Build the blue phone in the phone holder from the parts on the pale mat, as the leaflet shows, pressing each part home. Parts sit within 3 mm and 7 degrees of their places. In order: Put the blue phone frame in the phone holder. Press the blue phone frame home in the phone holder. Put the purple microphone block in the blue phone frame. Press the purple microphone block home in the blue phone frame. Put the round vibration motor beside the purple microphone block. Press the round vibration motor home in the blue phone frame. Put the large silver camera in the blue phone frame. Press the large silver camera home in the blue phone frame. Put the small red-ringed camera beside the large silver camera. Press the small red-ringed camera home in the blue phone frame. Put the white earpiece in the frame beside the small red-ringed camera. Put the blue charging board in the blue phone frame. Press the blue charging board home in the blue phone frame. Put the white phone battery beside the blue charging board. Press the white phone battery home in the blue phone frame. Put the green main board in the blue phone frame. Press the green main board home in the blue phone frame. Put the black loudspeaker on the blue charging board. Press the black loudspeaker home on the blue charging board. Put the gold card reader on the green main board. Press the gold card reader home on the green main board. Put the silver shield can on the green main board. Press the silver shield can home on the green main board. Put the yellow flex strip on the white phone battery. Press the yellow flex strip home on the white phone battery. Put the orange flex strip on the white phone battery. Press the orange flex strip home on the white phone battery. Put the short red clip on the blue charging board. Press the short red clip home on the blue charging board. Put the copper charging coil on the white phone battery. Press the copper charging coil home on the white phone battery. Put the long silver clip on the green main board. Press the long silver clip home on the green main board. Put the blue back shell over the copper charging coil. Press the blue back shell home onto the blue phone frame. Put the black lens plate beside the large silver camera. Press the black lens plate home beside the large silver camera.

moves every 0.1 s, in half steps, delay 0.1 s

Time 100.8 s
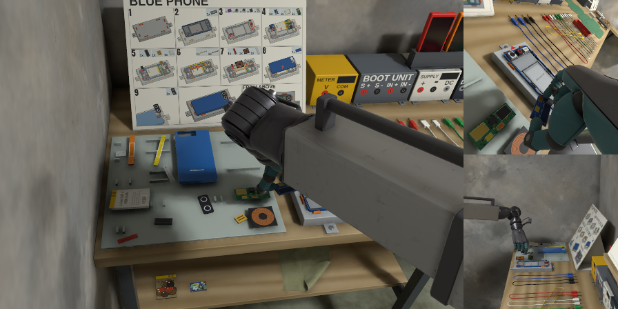C540 R537636379493600505593504537017t517522605i517575605m507533576r492530569l483531561e531580343

R573502496502534492500
R558506497502528492500
R541512499501520496500
R521516498500510498500
R506514499498504498500
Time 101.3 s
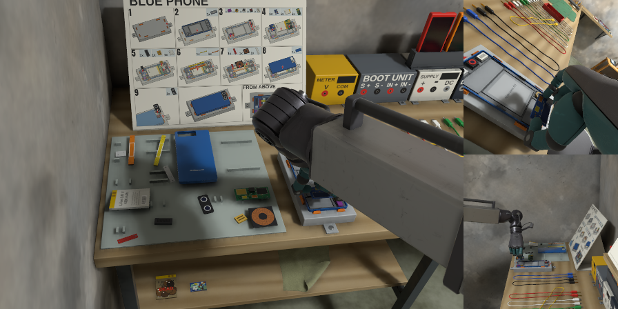C540 R551638379498600507599501517017t517522605i517575605m507533576r492530569l483531561e538582346

R498508500
hold
hold
hold
R498510502505500497500
R498516502507500495500
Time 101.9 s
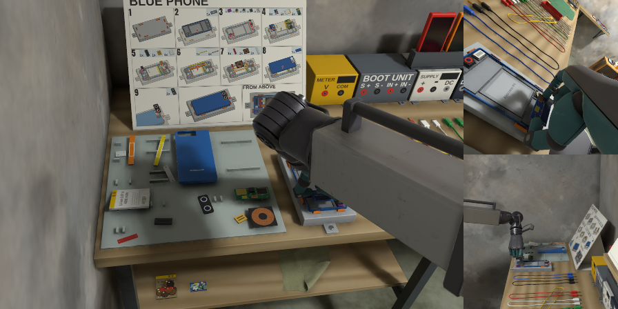C540 R551640379500600508599499516017t517522605i517575605m507533576r492530569l483531561e538584347

R496516501
R498510502502500498500
hold
R498502500
R498502500
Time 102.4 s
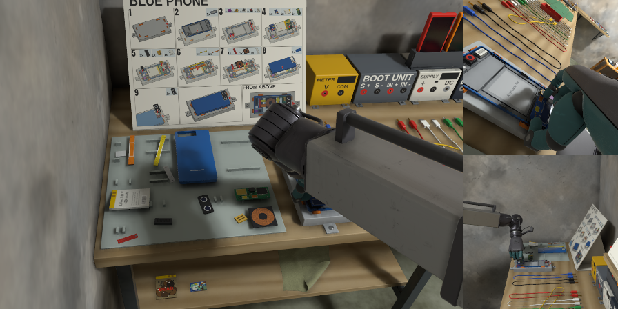C540 R551642379501599510599497516017t517522605i517575605m507533576r492530569l483531561e537587346

hold
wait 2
R498502500500500502500
hold
Rt500503499i500497499
Rt500501500i500499500r500500499
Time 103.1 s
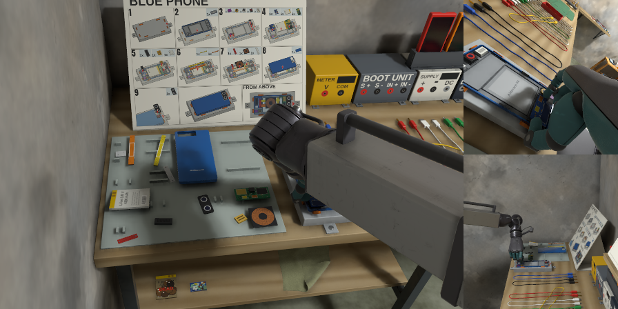C540 R551643379500599510599498516017t517522605i517575605m507533576r492530569l483531561e537587346

Rt500499500i500501500r500500499
Rr499500500
Rt500499501i500502500r499500500
Rt500497501i500503500m500501505r500501503l500500502
Rm500502508r500500505
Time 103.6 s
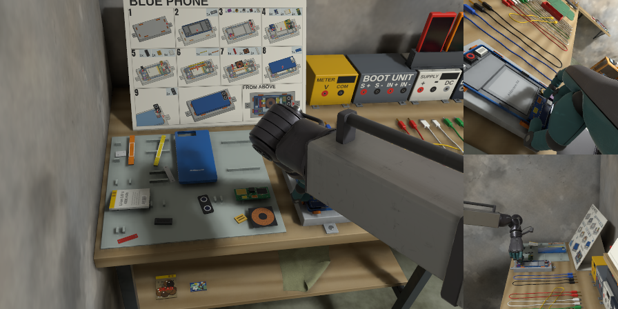C540 R551643379500599510599498516020t517520606i517577605m507534577r492530570l483531562e537587346

Ri500501500m500502508r500500505l500500505
Rm500502505r500501505l499501508
Rm499501503
hold
Rr499500501l500501502
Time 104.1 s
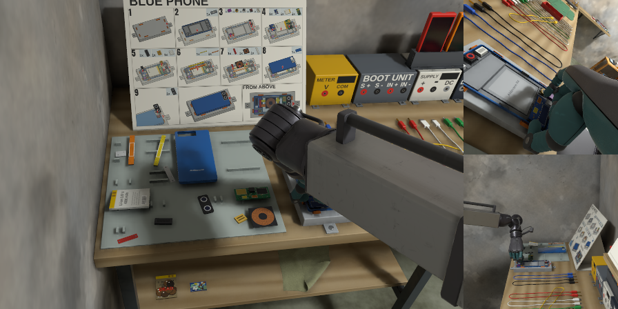C540 R551643379500599510599498516023t517519606i517578605m506536586r491531578l481532570e537587346

Rm500500501
hold
R498494500
R496490499500498500500
R493490496497490505500
R488496491493482511500
R484498488491476514500
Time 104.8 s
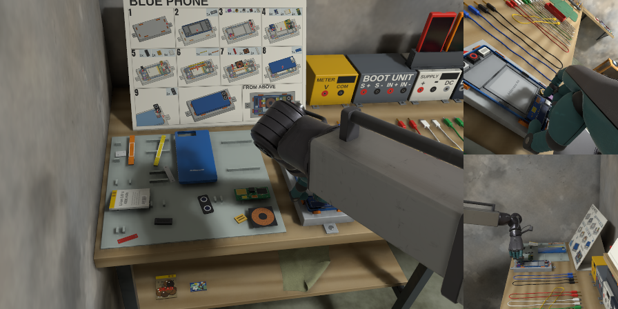C540 R550641378497600508598501521023t517519606i517578605m506536587r491531578l481532570e538586345

R485500486491474514500
R484500488489476514500
R484500488489478512500
R489504493494486509500
R495508497
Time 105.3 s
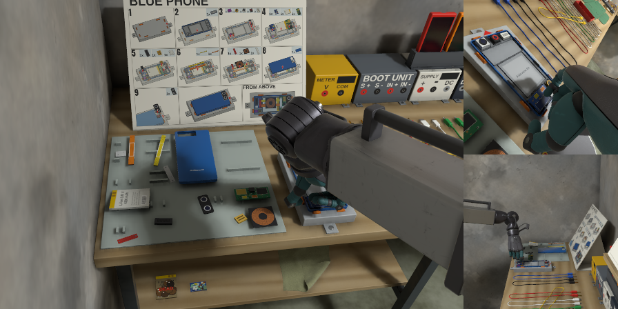C540 R546641375484599497590515540023t517519606i517578605m506536587r491531578l481532571e543582341

R498512500
R498514500
R498516500t499500500
R496516499
R496514499i499502502
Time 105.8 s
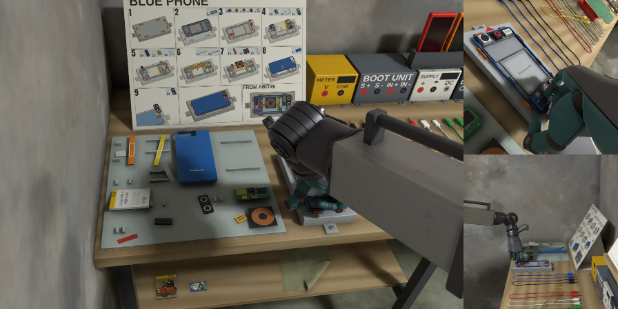C540 R546643375485599498590515541022t516519606i517576603m506536587r491531578l481532570e543584341

hold
Ri498503503
Ri498504504
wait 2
R494504499t499496501i497509507
R492492498498498502500t499494503i497512510
R484478500498494502500i497513509
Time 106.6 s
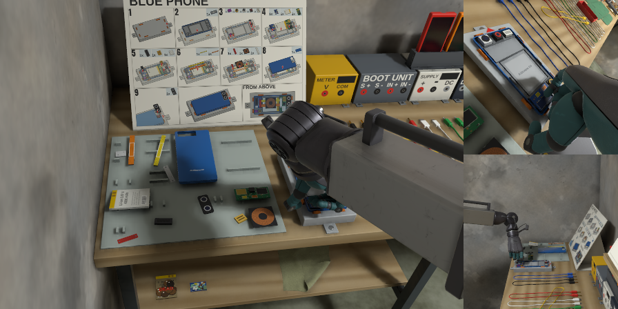C540 R545641375485599498590514541027t515515607i516579609m506536587r491531578l481532571e542582341

R469470501499488504500
R448472503501478504500i499504501
R430484501501470504500i501496497
R420496503503468505500i501494497
R417498504503466505500
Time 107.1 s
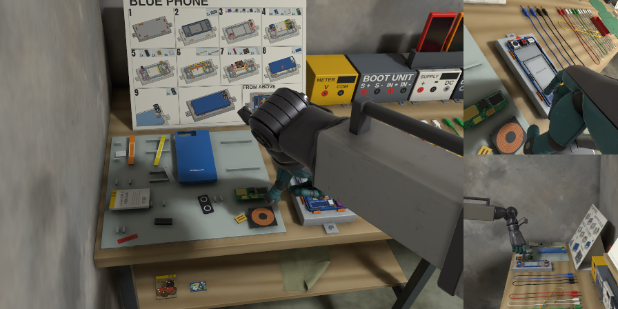C540 R531637375483598495579517559032t515513609i515585611m506536587r491531578l481532571e534578339

R417500504503464505500
R419500505503466505500
R418500502503466507500i500499499
R417500504503466507500
R417500504503464507500
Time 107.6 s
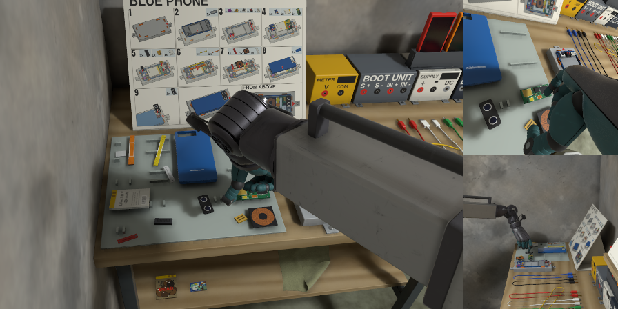C540 R509637376481598491556518581031t515513609i515582610m506536587r491531578l481532571e522578337

R417500504501464506500
R417500504501466506500
R417500504501466506500
R417500504501464506500
R417498504501464506500
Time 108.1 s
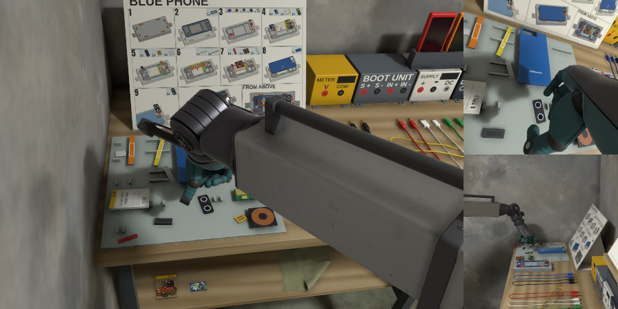C540 R488637376481597485526519595031t515513609i515582610m506536587r491531578l481532571e511578339

R417498504501466506500
R417500504499466506500
R419502505499466506500
R423502505499468506500
R440506503499474506500
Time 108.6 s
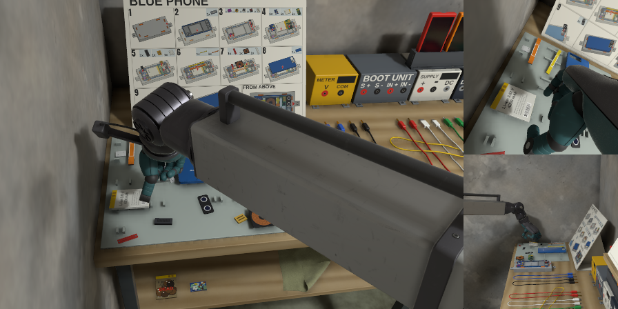C540 R467637377482596479495520598031t515513609i515582610m506536587r491531578l481532571e498579344

R458512503499482504500
R479516502499490504500
R492516500
R500510500
hold
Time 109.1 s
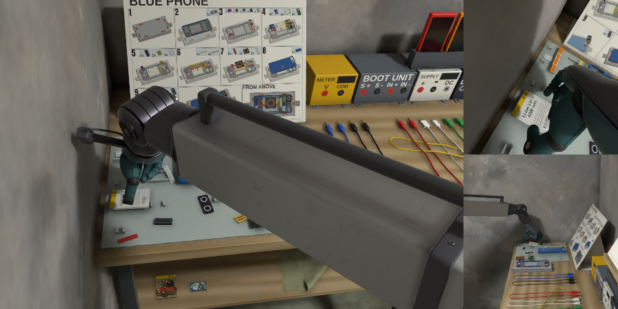C540 R461640377482596477486521597031t515513609i515582610m506536587r491531578l481532571e495582346

hold
hold
R500508500
R500518500498502500500
R500522500
R498520500
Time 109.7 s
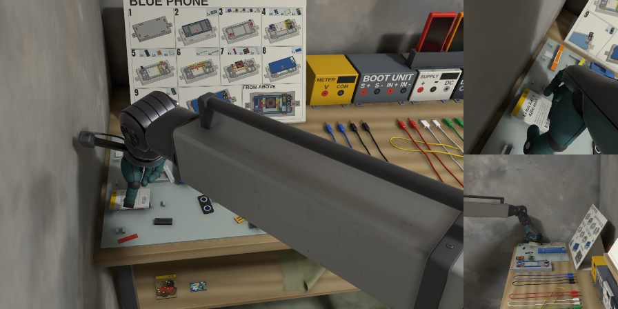C540 R461643377482595476487522597031t515513609i515582610m506536587r491531578l481532571e495584346

R498518500
R500514500
R500510500
R500506500
Ri500501501
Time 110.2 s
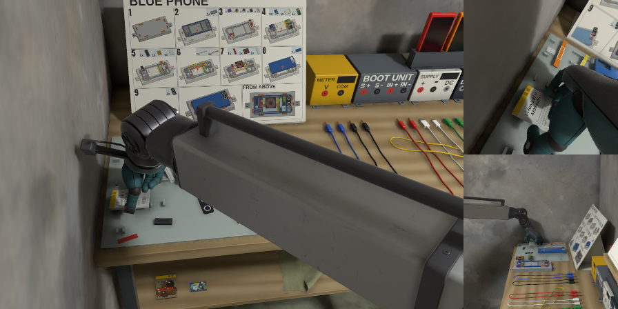C540 R461646377482595476487521597031t515513609i515581609m506536587r491531578l481532571e495587346

Rt500502498i500499498
R498506500t501506497i501496496
R498508500
Rt501505498i500501500
Rt500502499i500498500
Rt500504499i501494499m500499497r500500497l501500498
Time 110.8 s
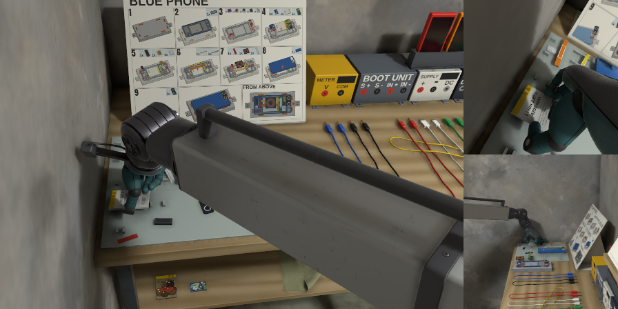C540 R461646377482595476487522597026t516517607i516581606m506536587r491531578l481532571e495588346

Rt500507499i501490498m501498496r501499496l502499496
Rm501498496r501499496
Rt500509498i501490497m500498496r500499496l502500496
Rm500498496r500499496l502500496
R500496500m500499496r500499496l501500496
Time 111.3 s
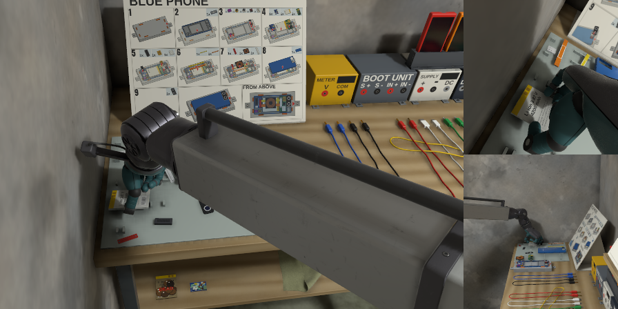C540 R461647377482595476487522597025t516517607i516580606m507533581r492530573l483531565e495588347

R500492500m500499496r500499496l501499496
R498490500m500499496r500499496l501499496
R498488500m500499496r500499496l501500497
R500488500m500499496r500499496l500500498
R500490500
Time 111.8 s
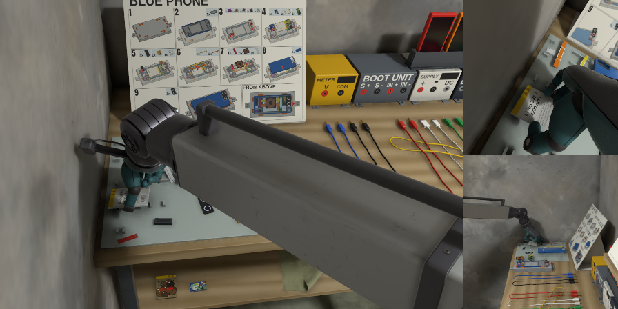C540 R461644377482595476487522597024t516517607i516580606m507532575r492528568l484530559e495586346

R500494500m500500497r500500497l500501498
hold
hold
R498490500m500501498r500501498
R500478500
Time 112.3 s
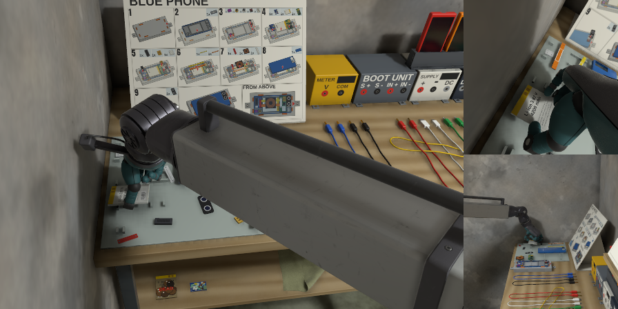C540 R461643377482595476487522597024t516517607i516580606m507531571r492528565l483531556e495584346

R510468500500506500500
R524464503500512500500
R544474506502522500500
R560490507504528501500
R570498507504534499500
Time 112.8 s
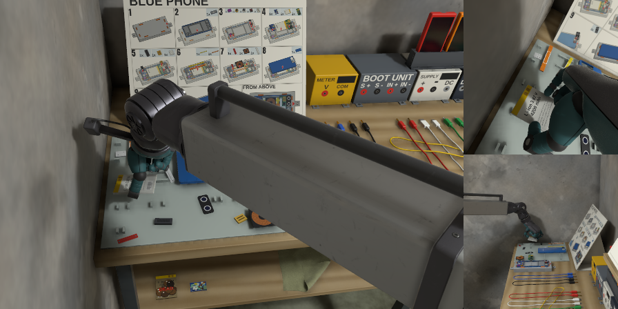C540 R468636378479595479499521598024t516517607i516580606m507532570r492529564l483531556e502579344

R572500508504536499500
R572500510504536499500
R572500510505536497500
R572500510505536497500
R572500508505536497500
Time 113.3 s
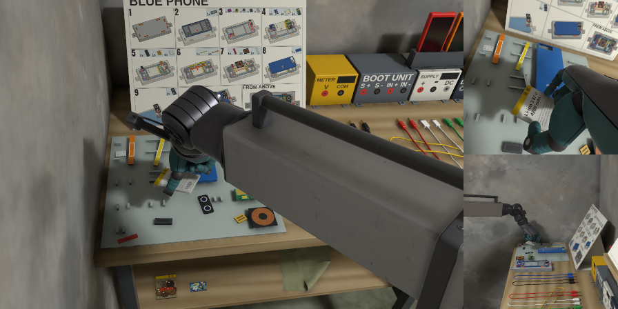C540 R487636381474596491530517594024t516517607i516580606m507532570r492529564l483531556e513579341

R572500510505536495500
R572500510503536495500
R570500509503534497500
R570500509503534497500
R572500510503536495500
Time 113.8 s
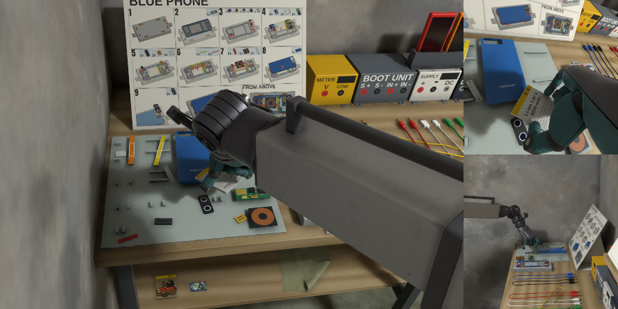C540 R506636384475597502558513580024t516517607i516580606m507532570r492529564l483531556e522580341

R570500509503536495500
R570500509503536495500
R570500509503536495500
R570500509503536495500
R569502511501536494500
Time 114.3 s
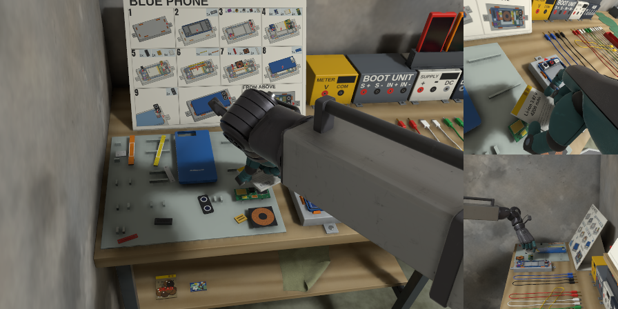C540 R525636387481597513581509557024t516517607i516580606m507532570r492529564l483531556e530580343

R569502511501536494500
R567500511501536494500
R568500509501536494500
R566500508501534494500t499509497i502491498r499500498
R554502508501526496500
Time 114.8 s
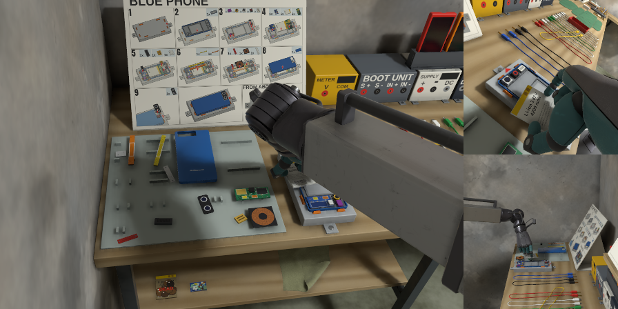C540 R544636390490598519596505528024t516517607i516580606m507532570r492529564l483531556e538581350

R536506506499518496500
R518508504498510498500
R503510503500504498500
hold
R498502500
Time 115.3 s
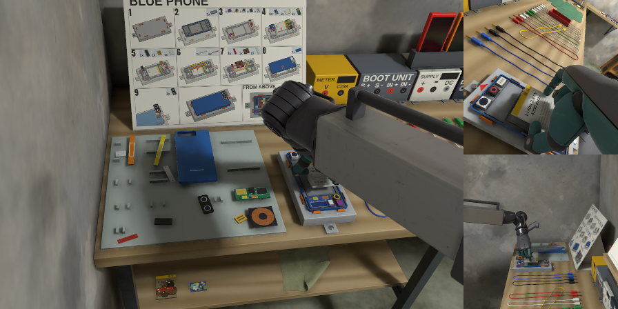C540 R552638392494598520599503516024t515518607i517581606m507532570r492529564l483531556e540583353

hold
hold
R498508500501502504500
R498516502503504507500
R498514502503504505500
R498508500
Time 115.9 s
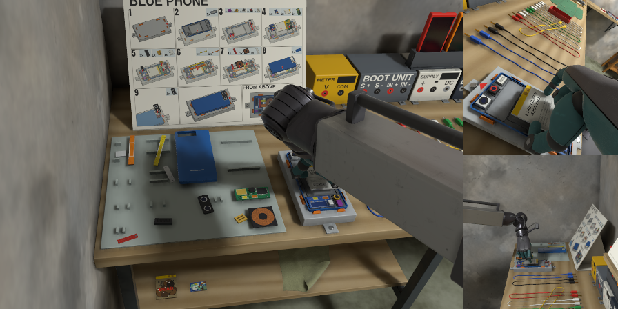C540 R551640392492597521599505515024t515518607i517581606m507532570r492529564l483531556e541585353

R498506498
R498504500
hold
hold
hold
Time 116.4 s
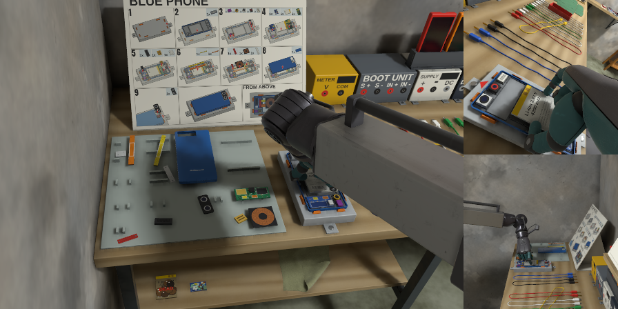C540 R551641392491597522599506514024t515518607i517581606m507532570r492529564l483531556e541586353

R498502500500500502500
hold
R498502500t501508497
Rt501506498i500492498r500500499
Rt500502499i500497499
Rt499499500i500500501r499500500
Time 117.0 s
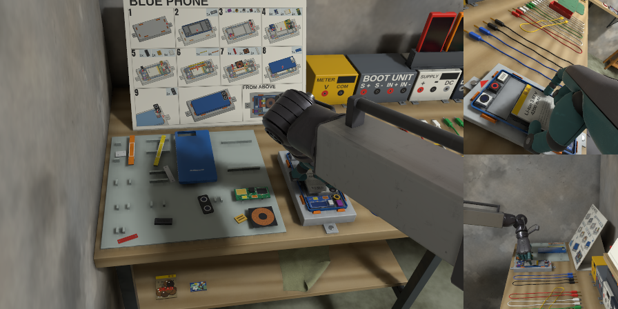C540 R551642392490597522599507514023t516518607i516581606m507532570r492529564l483531556e542586353

Ri500501502r499500500
Rt499498501r500500499
Rt499496502i499502503m500501505r500500503l500500502
hold
Ri500502502r500500503l500500502
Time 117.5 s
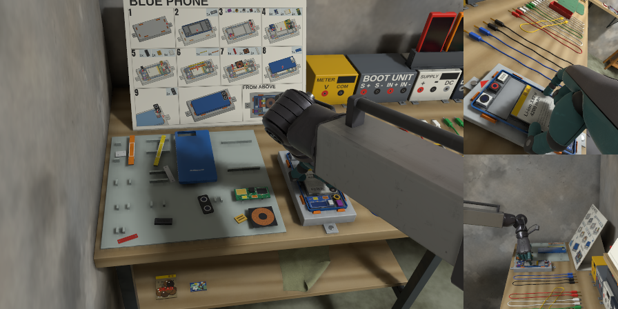C540 R551642392491597522599506514026t515516608i516581609m507532571r492528565l483531556e541586353

R498504500498500500500i500503502l500500502
Rl500500502
hold
R498502500i499504501
R498496500l500500501
R498490500498500502500i499504501
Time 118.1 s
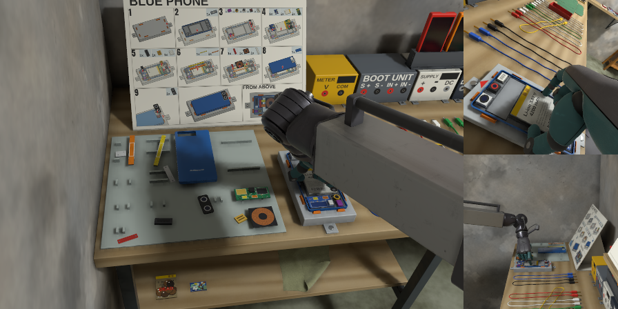C540 R551641392491597521599506514030t514514609i516583611m507533575r492528568l482531559e541585353

R488488499489498504500
R476492497480498508500i500498499m500500505r500501503l500500502
R468496497473498510500t501500500i500497498m500502507r500502505l501500506
R470498497474498508500i500497498m500502508r500502506l500500505
R480504498485498505500m500502507r500502506
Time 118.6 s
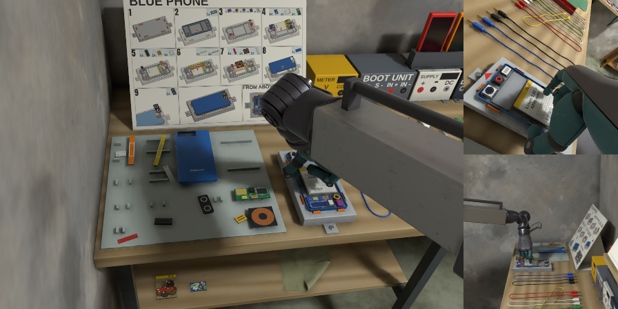C540 R546639391486599506598513514030t515514609i515583610m507534580r492530572l483531564e539581360

R492508498r500501503l500500502
R498510500498500502500r499501503l500501506
R498508500m500501501
R495508497r500500501l500501502
R491508494l500501501
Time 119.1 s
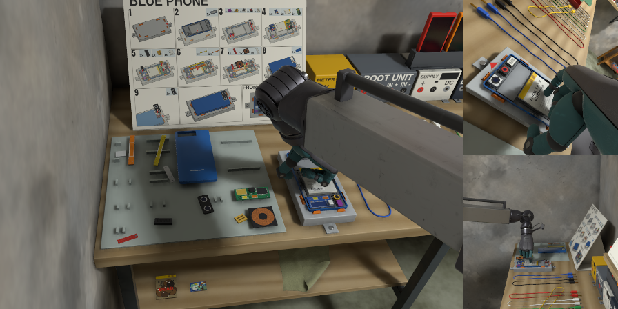C540 R545640390484599501598515514030t515514609i516581609m507536586r491532578l482532570e538582361

hold
hold
Rl500500501
hold
R496506499
hold
hold
Ri499500501
R498506500
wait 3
R497498497t501504498i501497497m500500501
R497488497t501507497i501493497
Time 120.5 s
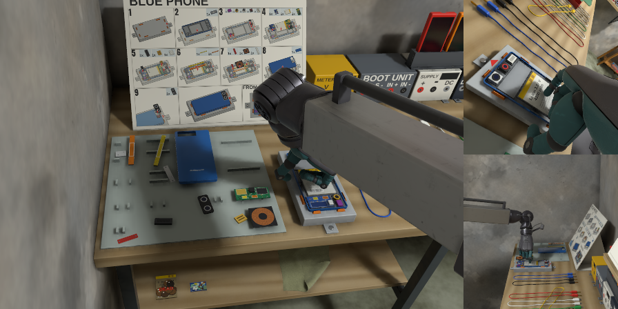C540 R544641390485599501598515514030t515514609i515581609m507536586r492532578l482532570e538582361

R494478499502494500500t502509496i502490497
R492474500502486498500t501510497i501490499
R486482499502476498500t501510498i501491499
R482494498504470499500t501510499
R480500498504466499500i501495499
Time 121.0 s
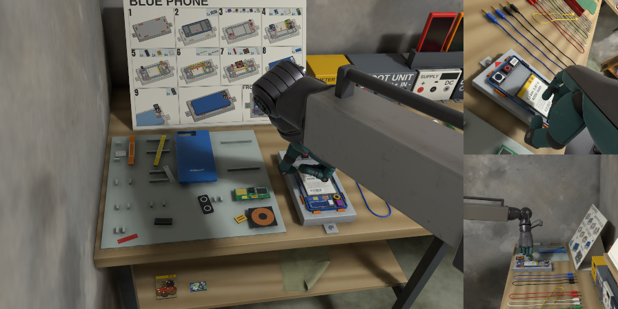C540 R542637389485599501596515523011t517526604i517569605m507536587r492532578l482532570e537578358

R478500497504464499500t500505500i501495499
R478500499504462499500t500496499m500500499
R480500500506464501500t500504497i502489495m500499496r500499496l501500498
R480500498506464501500t500498500i500499500m499500500r500500499l500500501
R478500497504464501500t500502501l500500501
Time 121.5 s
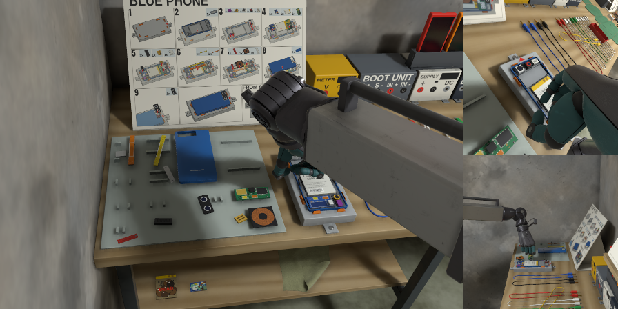C540 R537637389485599500582513556000t518534602i519557602m507536585r492531577l482532569e537579349

R478500497504464501500t500500501r500500501
R480500498504464501500m500500501
R480500498506464501500
R480500498505464503500
R480500498503464503500
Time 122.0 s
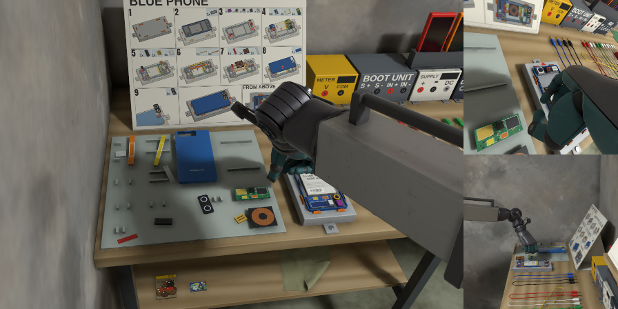C540 R531636388485599498558510581000t518534604i519561604m506536587r492531578l482532570e540579344

R480500498503464503500
R480500498505464503500
R480500498505464503500
R480500498503464503500
R480500500503464503500
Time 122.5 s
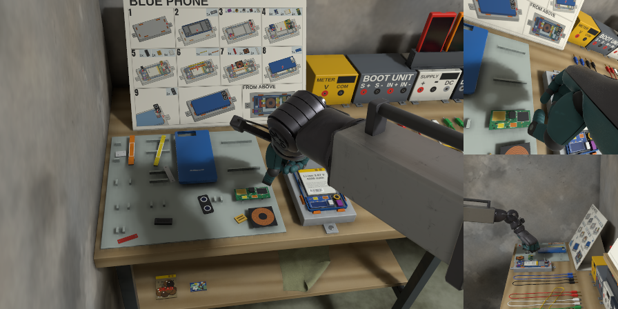C540 R527636388484599497531508595000t518534604i519561604m506536587r492531578l482532570e543580342

R480500500503464505500
R480500500503462505500
R480500500503464505500
R480500498501466504500
R484506498501474504500
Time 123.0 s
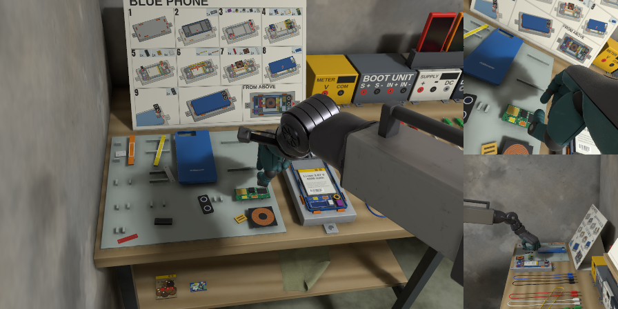C540 R521637387483598494495506600000t518534604i519561604m506536587r492531578l482532570e548581343

R490512500502482502500
R494516501
R498516500500496500500
hold
R498504500
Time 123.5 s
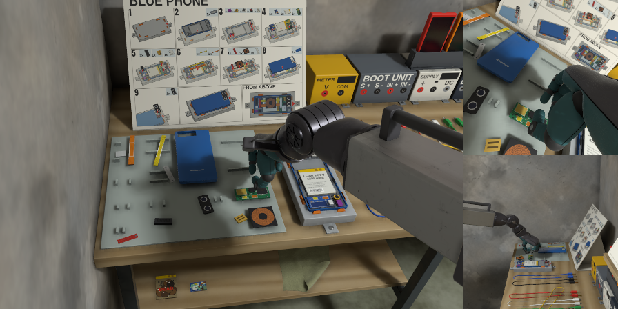C540 R520640387482598492483505598000t518534604i519561604m506536587r492531578l482532570e549584344

hold
R498500500
R498500500
R498508498
R498518498500502500500
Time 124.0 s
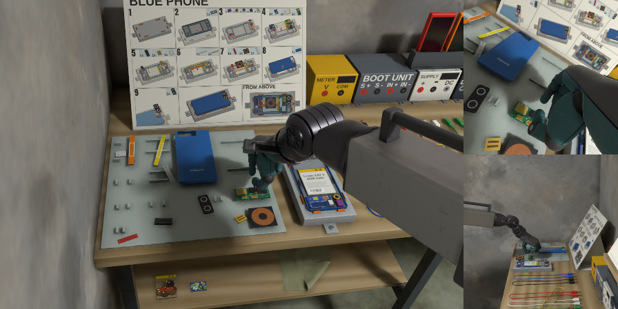C540 R520641387482598492483505598000t518534604i519561604m506536587r492531578l482532570e549584343

R498522498
R498522498
R498518500
R498514500
R498512500
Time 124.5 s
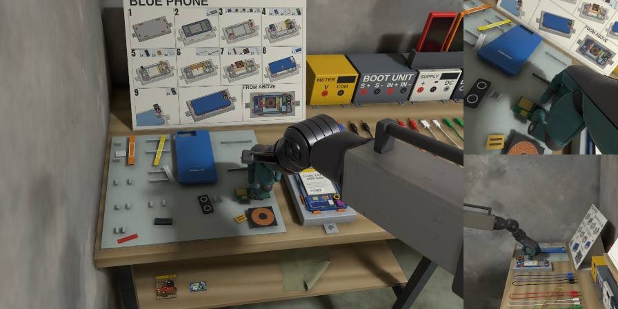C540 R520646386482598492484505599000t518534604i519561604m506536587r492531578l482532570e549589343

R498508500
hold
hold
Rt500503501i500497500
Rt500505500i501496499
Rt500504500i501495499
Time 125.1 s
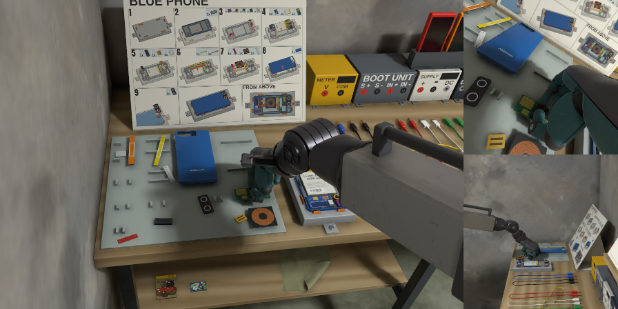C540 R520647386482598492484505599000t518536604i519559604m506536587r492531578l482532570e549590343

Rt500503500i501495499
Rt500498500i500496499
R500502500t500500499i500498499m500500499r500500499
Rt500502497i500498498m500499496r500499496l501500497
Rm500498496l502499496
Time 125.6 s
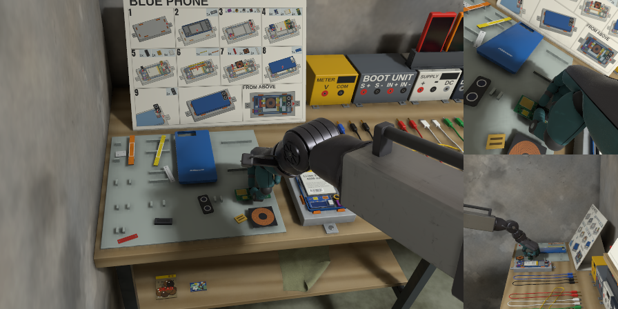C540 R520647386482598492484505599000t518536604i519556603m506536586r492531577l482532569e549590343

Rt500504498i500497498m500498496r500499496
Ri501496498m501498496r500499496l501499496
Rm501498496r500499496
Rm500499496r500499496l501500497
Rm500499497r500499496l501500498
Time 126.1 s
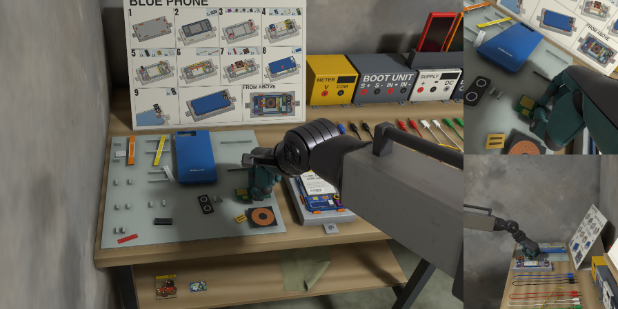C540 R520647386482598492484505599000t518537604i520556603m507533579r492529571l483531563e549590343

hold
Rm500500497r500500497
R496502499
hold
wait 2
R498492500
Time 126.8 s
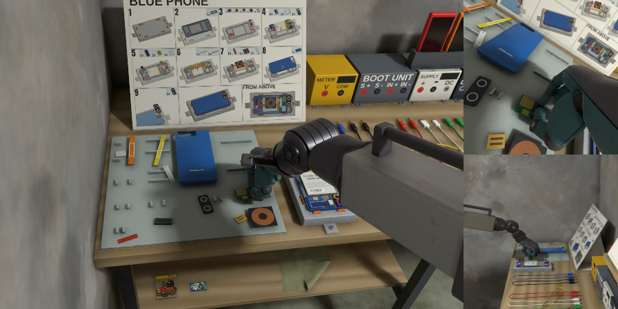C540 R520647386482598492484505599000t518537604i520556603m507533575r492529569l483530561e549590343

R500480502
R510462508
R525450516
R545458528
R561474540
